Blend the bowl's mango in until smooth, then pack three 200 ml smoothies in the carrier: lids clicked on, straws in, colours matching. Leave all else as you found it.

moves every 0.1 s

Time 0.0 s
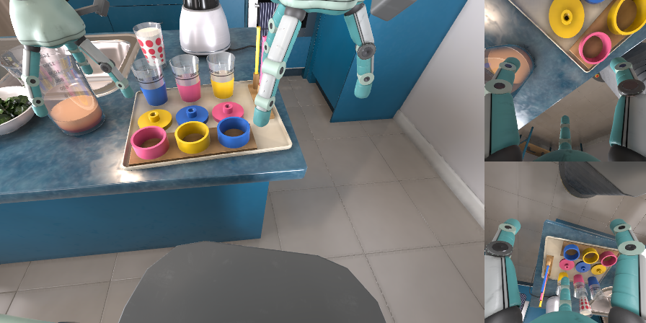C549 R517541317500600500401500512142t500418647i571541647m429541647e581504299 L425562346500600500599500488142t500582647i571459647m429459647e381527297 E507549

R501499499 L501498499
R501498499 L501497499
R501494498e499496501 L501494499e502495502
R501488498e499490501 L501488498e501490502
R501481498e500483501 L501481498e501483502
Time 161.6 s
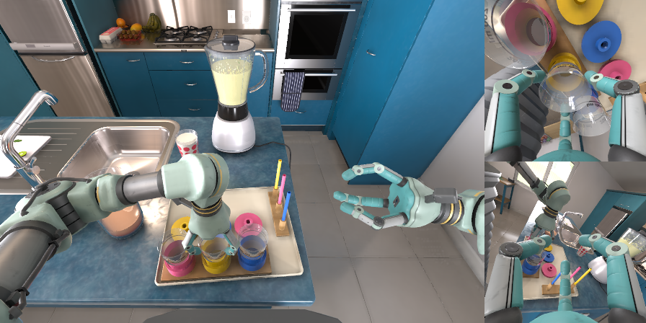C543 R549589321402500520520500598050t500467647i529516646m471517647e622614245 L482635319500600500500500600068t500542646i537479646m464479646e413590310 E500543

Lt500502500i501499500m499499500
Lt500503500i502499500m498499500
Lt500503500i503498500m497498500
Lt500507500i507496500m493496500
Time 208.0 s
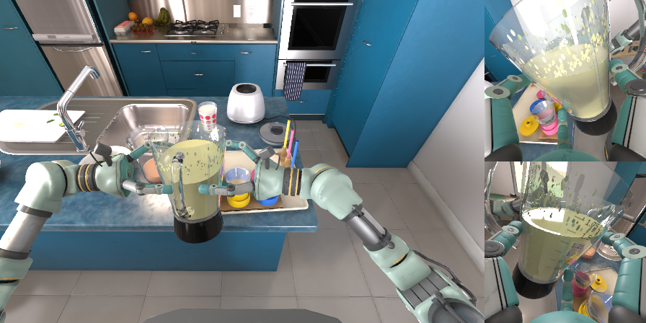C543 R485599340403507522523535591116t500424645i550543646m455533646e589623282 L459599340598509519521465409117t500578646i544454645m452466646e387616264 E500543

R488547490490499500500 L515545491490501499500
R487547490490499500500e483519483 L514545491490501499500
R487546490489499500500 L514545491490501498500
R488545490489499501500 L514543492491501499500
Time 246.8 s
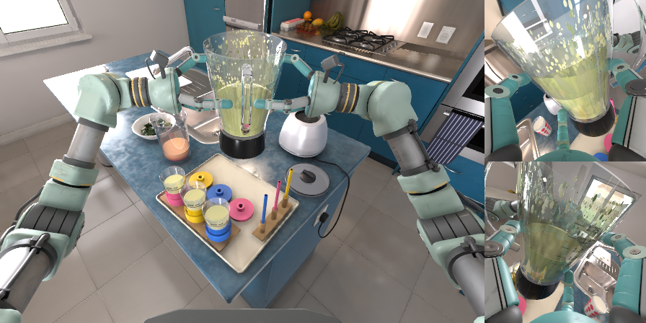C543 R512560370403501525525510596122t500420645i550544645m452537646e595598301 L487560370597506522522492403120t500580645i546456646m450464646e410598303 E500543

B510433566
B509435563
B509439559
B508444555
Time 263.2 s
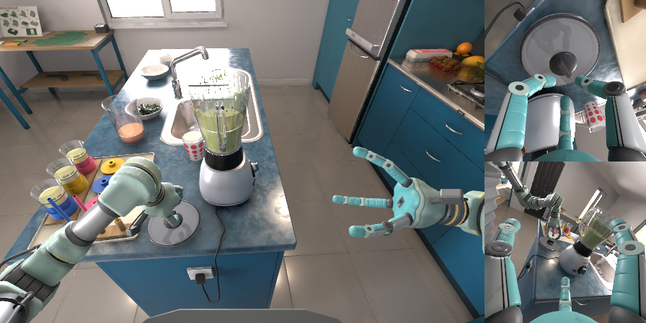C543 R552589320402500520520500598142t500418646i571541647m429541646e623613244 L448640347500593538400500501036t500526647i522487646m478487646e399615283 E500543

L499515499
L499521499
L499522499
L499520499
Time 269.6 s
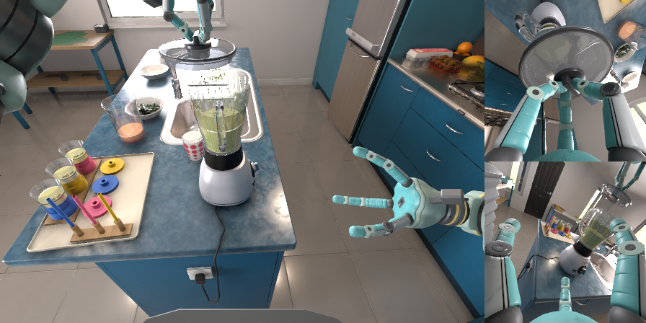C543 R551589320402500520520500598142t500418646i571541647m429541646e623613243 L480535380500593536400500500003t500519645i504498645m495498647e437515313 E500543

L522529521
L509525510
L501516502
hold
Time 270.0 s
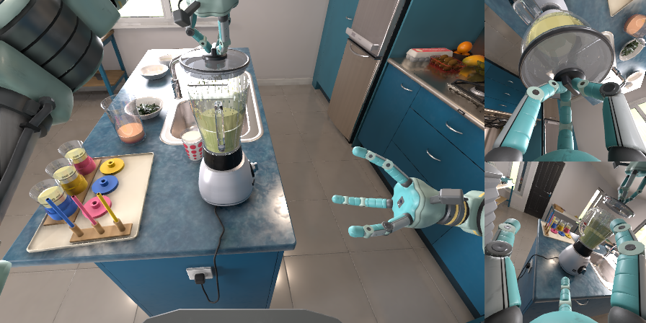C543 R551589320402500520520500598142t500418646i571541647m429541646e623613243 L485543385500593537400500499003t500519645i504498645m495498647e443520316 E500543

hold
hold
hold
hold
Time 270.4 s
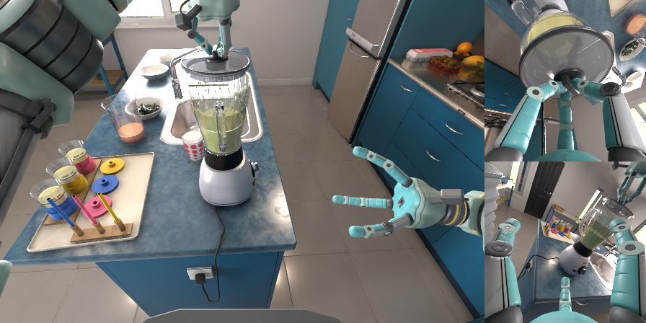C543 R551589320402500520520500598142t500418646i571541647m429541646e623613244 L486544386500593537400500499003t500519645i504498645m495498647e443521316 E500543

L498502497
L498505496501500500500
L499511494502500499500
L500516493503500499500
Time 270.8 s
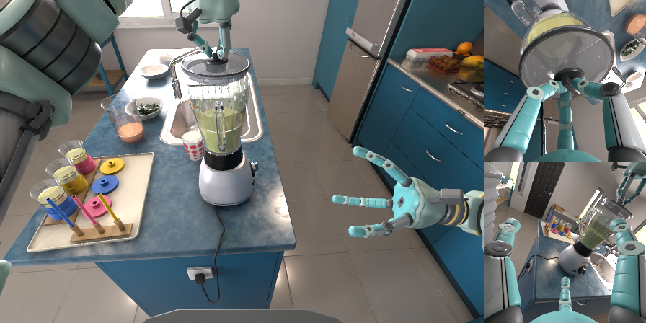C543 R551589320402500520520500598142t500418646i571541647m429541646e623613244 L486546385500593538400500499003t500519645i504498645m495498647e442522317 E500543

L500519493503500499500
L500520494
L500519496
L500518497501500499500e495519505
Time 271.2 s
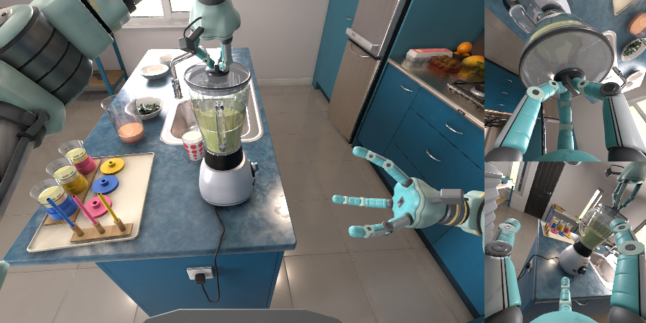C543 R551589320402500520520500598142t500418646i571541647m429541646e623613244 L486552384501592540400501499003t500519645i504498645m495498647e437526318 E500543

L499517497
L498516497
L498516497
L499517498i463522454
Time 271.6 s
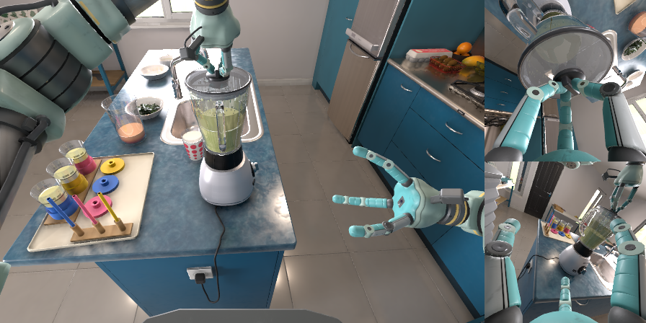C543 R551589320402499520520500598142t500418646i571541647m429541646e623613244 L486554384501591542400501499003t500519644i503497644m495498647e435529319 E500543

L500517499
hold
Lt500466476
hold
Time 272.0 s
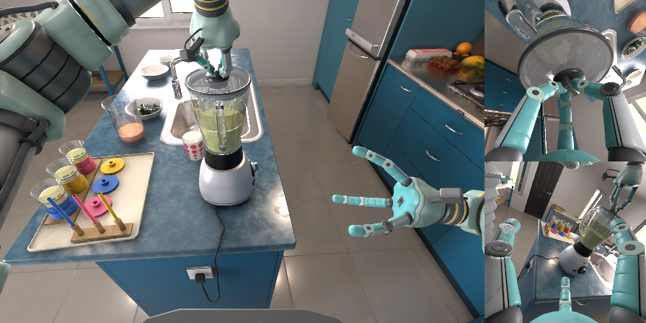C543 R551589321402499520520500598142t500418646i571541647m429541646e623613245 L486554384501590543400501499003t500518644i503497644m495498647e434530320 E500543

hold
L500511500
L500505500497500499500
L500500500
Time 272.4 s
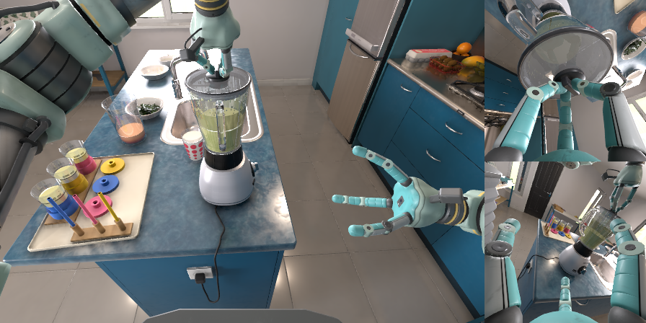C543 R551589321402500520520500598142t500418646i571541647m429541646e623613245 L486554384501591542400501500003t500518644i503497644m495498647e435530319 E500543

L500495500
L500494500
hold
hold
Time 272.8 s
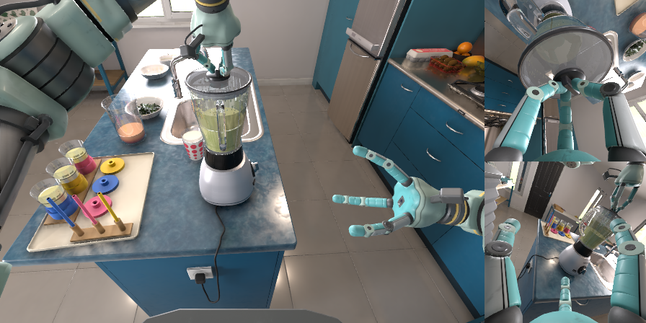C543 R551589320402500520520500598142t500418646i571541647m429541646e623613244 L486554384501592540400502500003t500519644i504497644m495498647e436529318 E500543

hold
L499495497
Lt500465476
Lt500472483i469518468m536520463
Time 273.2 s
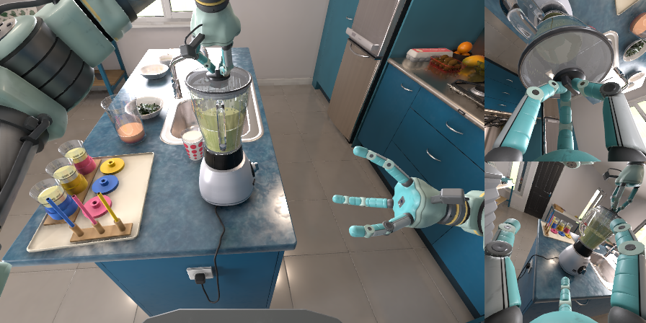C543 R551589320402500520520500598142t500418646i571541647m429541646e623613243 L486554384501592540400502499003t500519644i504497644m495498647e436529318 E500543

Lt500490495i487507491m515508490
Lt500501500i501500500m499500500
Lt500502500i501499500m498499500
Lt500502500i502499500m497499500
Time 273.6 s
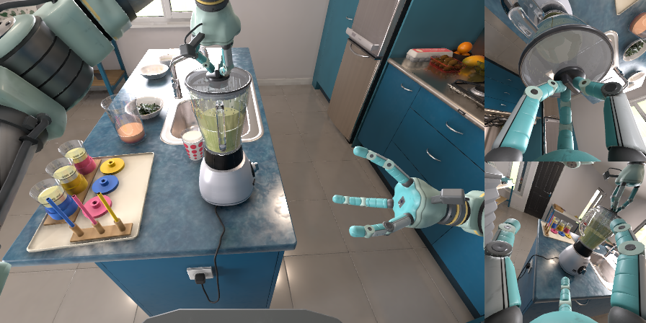C543 R551589320402500520520500598142t500418646i571541647m429541646e623613243 L486553384501591541400502499009t500522645i506496645m493497648e436528318 E500543

Lt500502499i502498499m497498499
Lt500513500i516491500m485490499
Lt500519500i519489501m481488499
Lt500513501m484490500
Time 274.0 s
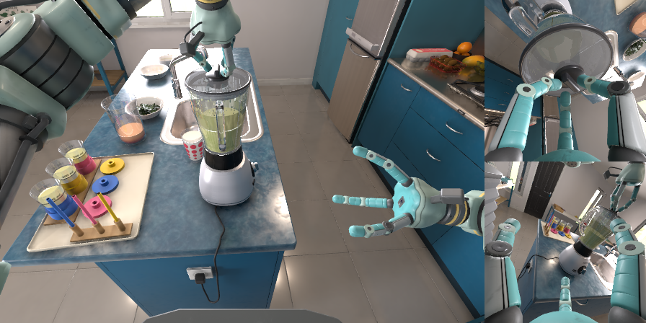C543 R551589320402500520520500598142t500418646i571541647m429541646e623613244 L486553384501591541400502500024t500530645i513492645m486492647e436528318 E500543

Lt500503501i510494501
Lt500495501i510495502
L499495496t500493501i510495503
L499487493t500494501i505498502
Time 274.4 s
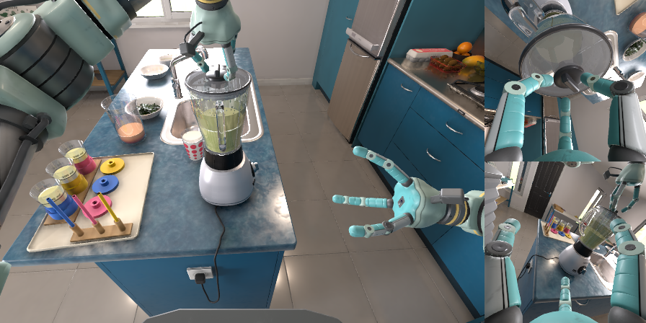C543 R551589320402500520520500598142t500418646i571541647m429541646e623613244 L486553384501591540400502500048t500535646i527484646m474485647e436528318 E500543

L498473487t500496500i500500501
L497461481
L495455474500503501500
L492455470500507502500
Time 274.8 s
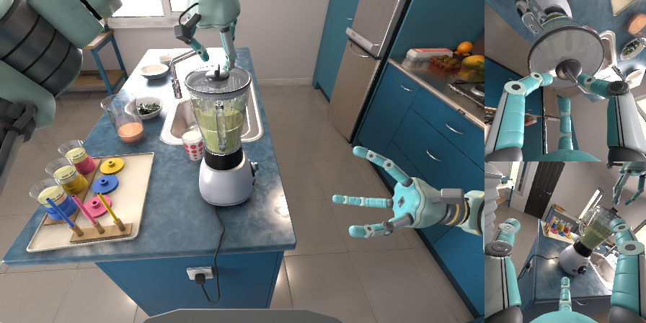C543 R551589320402500520520500598142t500418646i571541647m429541646e623613243 L486544380501591540400501500046t500531647i527484647m473485647e436521316 E500543

L486467464498516505500
L479481459497526508500
L473496455495535511500
L469505452495541513500
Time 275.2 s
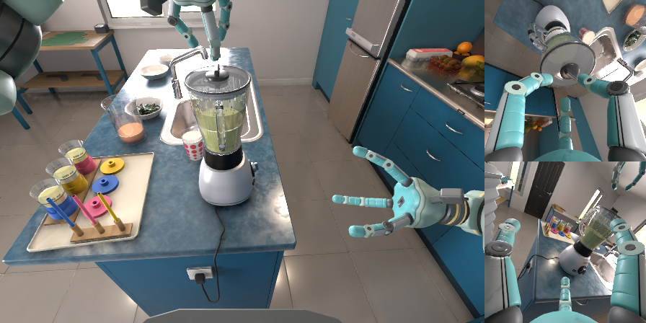C543 R551589320402499520520500598142t500418646i571541647m429541646e623613244 L482536369504592538402495522046t500531647i527484647m473485647e427516312 E500543

L468512452495544514500
L470517452496545515500e456507489
L474524455497545516500e460509490
L478531459498544517500e465511491
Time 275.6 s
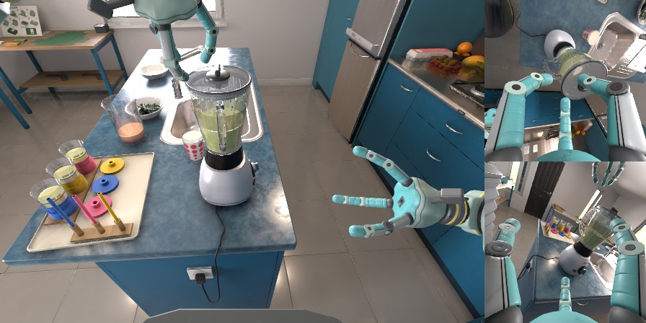C543 R551589320402500520520500598142t500418646i571541647m429541646e624613244 L473541354505595532424483563046t500531647i527484647m473485647e414518309 E500543

L482540463500544518500e470520496
L486548468501544518500
L489552472503543518500e480535504
L492552475504540517500e484536505
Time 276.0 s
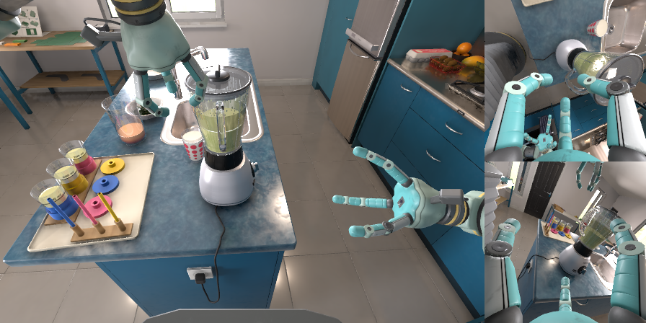C543 R552589320402500520520500598142t500418646i571541647m429541646e623613244 L469554344502595531465472589046t500531647i527484647m473485647e405525308 E500543

L494543480503533514500e488531504
L496532484503524510500
L497519490501514506500
L498509494501507503500
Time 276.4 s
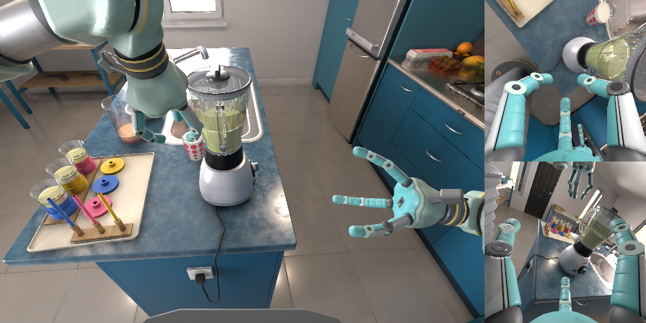C543 R551589320402500520520500598142t500418646i571541647m429541646e623613244 L467566339500594534497466594046t500531647i527484647m473485647e402533309 E500543

L499502497500503501500
L499500499
hold
hold
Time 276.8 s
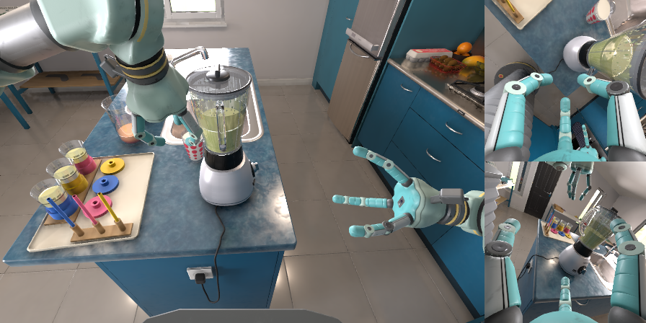C543 R551589320402500520520500598142t500418646i571541647m429541646e623613244 L467567339499594534500466594046t500531647i527484647m473485647e402534309 E500543

hold
B500504499
B499510497
B498517495
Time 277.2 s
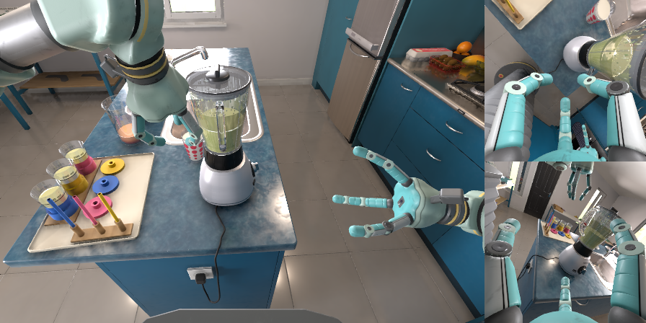C543 R551589320402499520520500598142t500418646i571541647m429541646e622613244 L467567339499594534500466594046t500531647i527484647m473485647e400534309 E500543

B497524492
B497532490
B496539488
B496545486
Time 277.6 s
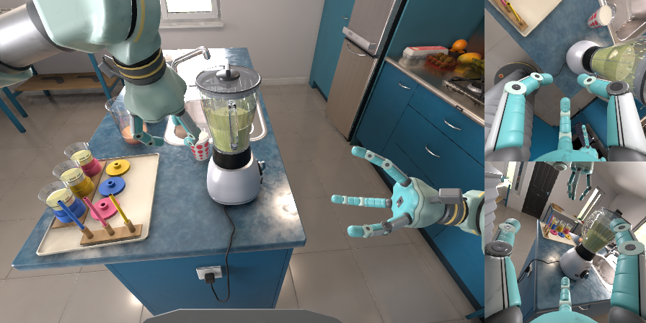C543 R550589320402499520520500598142t500418646i571541647m429541646e620613243 L466567339499594534500466594046t500531647i527484647m473485647e398534309 E500543

L498499499 B495551484
B495556483
B495561481
B495565480
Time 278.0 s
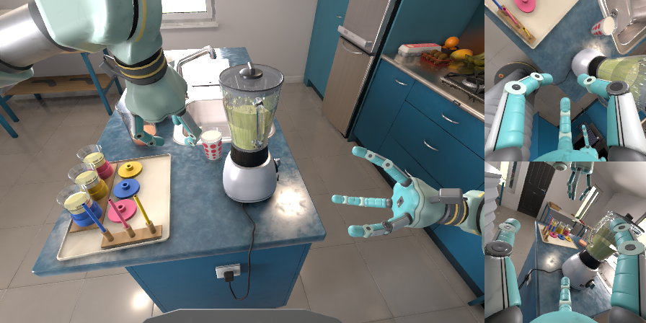C543 R551589320402499520520500598142t500418646i571541647m429541646e623613244 L467567339499594534500466594046t500531647i527484647m473485647e400534309 E500543

B494569478
B493571478
B493574477
B494575477
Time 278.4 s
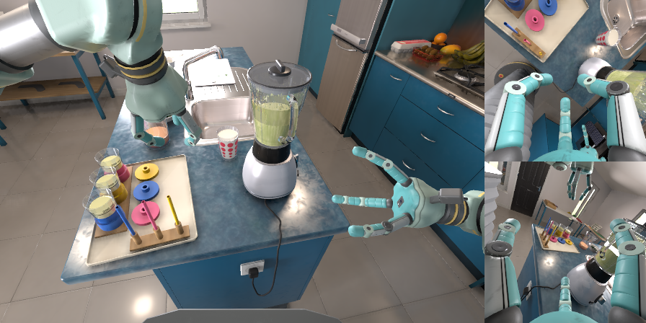C543 R551589320402500520520500598142t500418646i571541647m429541646e623613244 L467567339500594534500466594046t500531647i527484647m473485647e401534309 E500543

B494577476
B494576476
B493576476
B494574477
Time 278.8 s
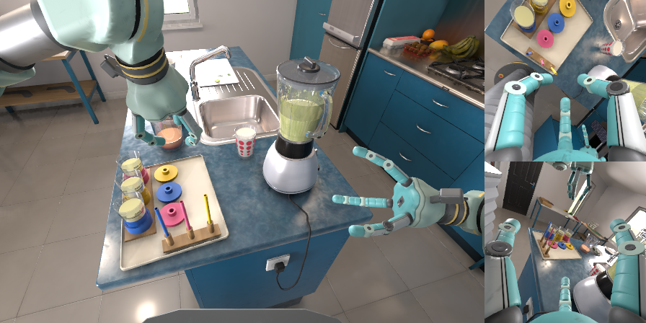C543 R552589321402500520520500598142t500418646i571541647m429541646e624613244 L467567339500594534499466594046t500531647i527484647m473485647e402534309 E500543

B494572478
B494569479
B494566480
B494562481
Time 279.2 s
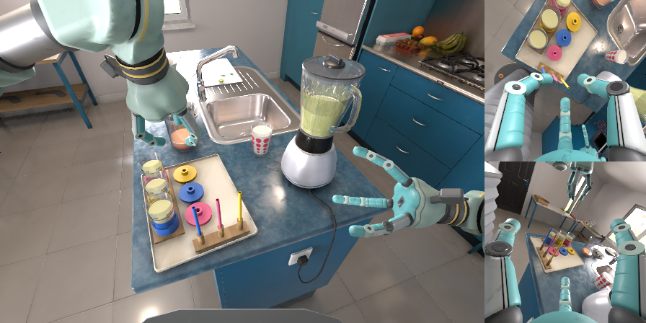C543 R552589320402500520520500598142t500418646i571541647m429541646e624613244 L467567339500594534500466594046t500531647i527484647m473485647e402534309 E500543

B495557482
B495552483
B496546485
B496539488
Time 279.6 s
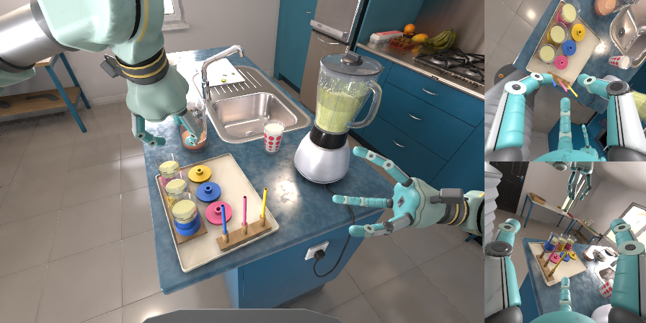C543 R552589320402500520520500598142t500418646i571541647m429541646e624613244 L467567339500594534499466594046t500531647i527484647m473485647e403534309 E500543

B497532490
B497526492
B498519494
B499511497
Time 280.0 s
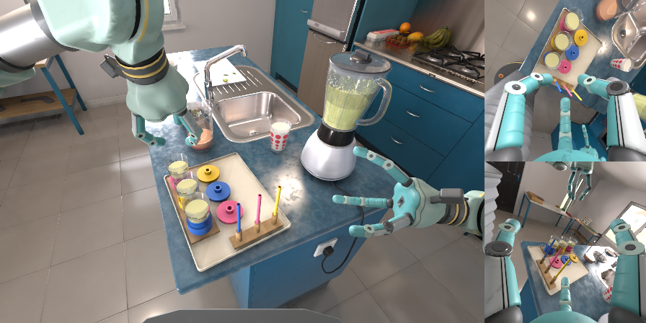C543 R552589320402500520520500598142t500418646i571541647m429541646e624613244 L467567339500594534499466594046t500531647i527484647m473485647e403534309 E500543

B500505498
B499507494
B499515485
B498526475
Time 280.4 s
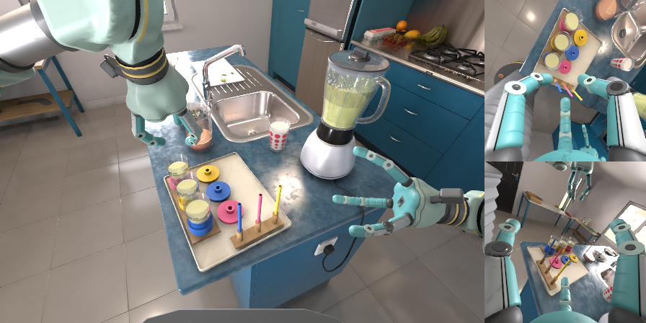C543 R551589320402499520520500598142t500418646i571541647m429541646e622613244 L467567339499594534500466594046t500531647i527484647m473485647e400534309 E500543

B498536465
B497545457
B498553449
B497560443
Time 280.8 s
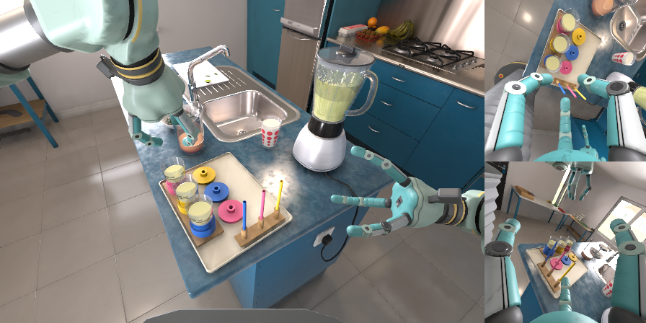C543 R550589320402500520520500598142t500418646i571541647m429541646e623613245 L466567339500594534499466594046t500531647i527484647m473485647e400534309 E500543

B498565438
B498568434
B498570431
B498572430
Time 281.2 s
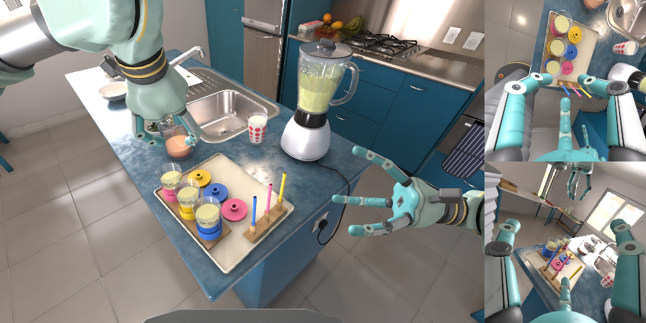C543 R551589321402499520520500598142t500418646i571541647m429541646e623613244 L467567339500594534500466594046t500531647i527484647m473485647e401534309 E500543

B498571431
B498569433
B497565437
B497561442
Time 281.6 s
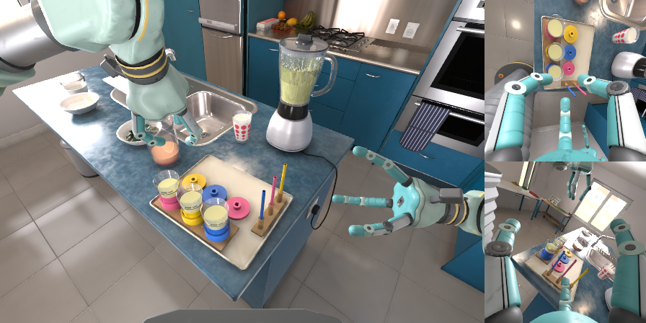C543 R552589321402500520520500598142t500418646i571541647m429541646e624613245 L467567339500594534499466594046t500531647i527484647m473485647e402534310 E500543

B498554448
B498546455
B498537464
B498528473
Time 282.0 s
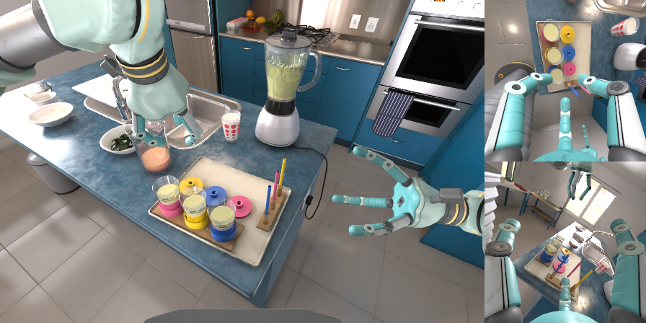C543 R552589321402500520520500598142t500418646i571541647m429541646e625613244 L467567339500594534499466594046t500531647i527484647m473485647e403534309 E500543

B499518483
B500508491
B502507491
B506514479
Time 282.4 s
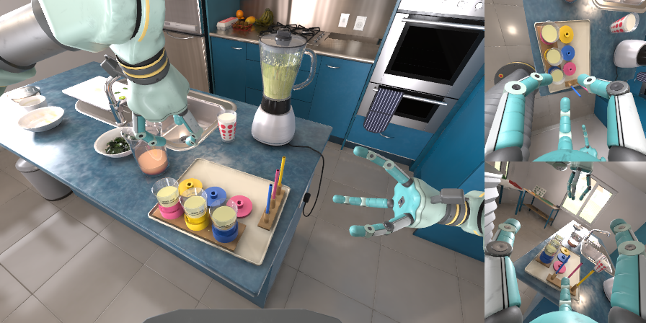C543 R552589321402500520520500598142t500418646i571541647m429541646e624613244 L467567339500594534500466594046t500531647i527484647m473485647e402534310 E500543

B511526463
B517536448
B521545437
B524550428
